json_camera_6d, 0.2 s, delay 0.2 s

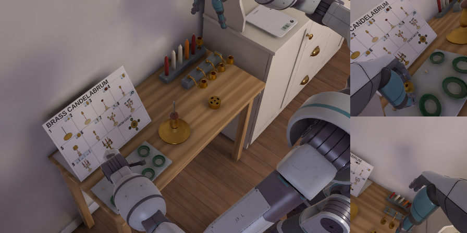R 131 -385 1575, 1 61 79, -75 -53 41, 119, tips 21 -14 152, 30 130 154, 6 130 155. L -232 224 1655, 2 60 80, 44 71 -55, 49, tips 21 -23 153, 30 -93 154, 6 -93 154. Base. Camera 1485, -1 -61 -79
{"right": {"position": [0.131, -0.385, 1.575], "rotation": [-0.666, 0.594, -0.451, -0.746, -0.525, 0.409], "gripper": 0.119, "thumb": [0.021, -0.014, 0.152], "index": [0.030, 0.130, 0.154], "middle": [0.006, 0.130, 0.155]}, "left": {"position": [-0.232, 0.224, 1.655], "rotation": [0.898, -0.363, 0.250, 0.440, 0.709, -0.551], "gripper": 0.049, "thumb": [0.021, -0.023, 0.153], "index": [0.030, -0.093, 0.154], "middle": [0.006, -0.093, 0.154]}, "base": [0.000, 0.000, 0.000]}

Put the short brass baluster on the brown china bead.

{"right": {"position": [0.132, -0.385, 1.575], "rotation": [-0.666, 0.594, -0.451, -0.746, -0.525, 0.409], "gripper": 0.119, "thumb": [0.021, -0.014, 0.152], "index": [0.030, 0.130, 0.154], "middle": [0.006, 0.130, 0.155]}, "left": {"position": [-0.232, 0.225, 1.657], "rotation": [0.898, -0.362, 0.251, 0.440, 0.710, -0.550], "gripper": 0.042, "thumb": [0.021, -0.029, 0.153], "index": [0.030, -0.089, 0.154], "middle": [0.005, -0.089, 0.154]}, "base": [0.000, 0.000, 0.000]}
